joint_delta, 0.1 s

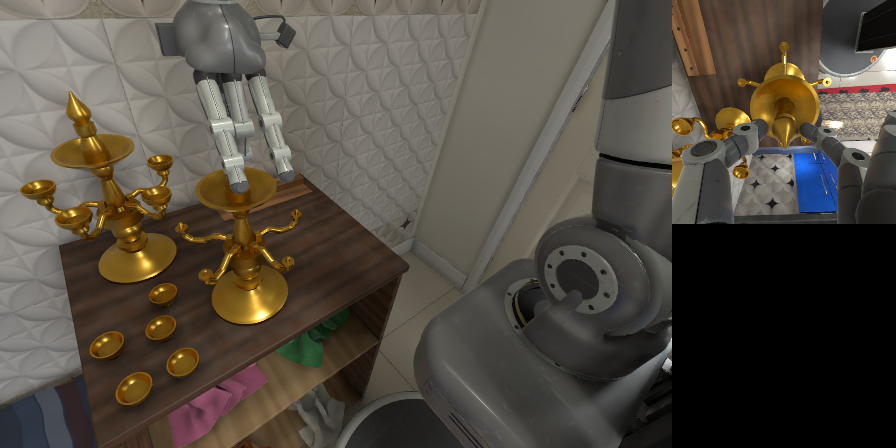R joints 15 16 53 98 -39 86 -159, 493 243 346, 0 0 -100, -100 8 0, 39, tips 0 -32 176, 30 123 159, 0 30 178, -30 125 157. Torso joints 735. Base. Camera 57 399 571, 59 -50 -63, -59 -80 8

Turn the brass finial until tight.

R499499499500500500503498t500502500i500503498m500498500r500500500 B500500500
